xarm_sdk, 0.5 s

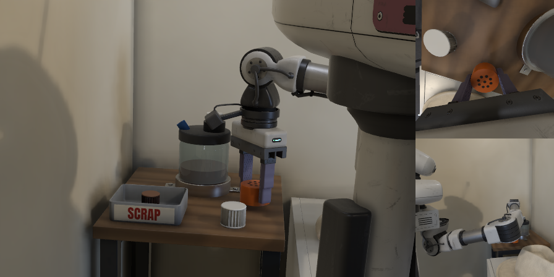R 721 -14 880, 0 0 -100, 99 17 0, 53. Base. Camera -268 428 1221, 92 -32 -22, -32 -95 4
arm.set_servo_cartesian([721.1, -14.2, 880.3, -179.9, -0.3, 99.8])
arm.set_gripper_position(408)
base.move(0.0, 0.0, 0.0)

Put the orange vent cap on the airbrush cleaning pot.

arm.set_servo_cartesian([729.9, -11.4, 995.9, -180.1, -0.3, 122.5])
arm.set_gripper_position(331)
base.move(-0.1, 0.0, 0.0)
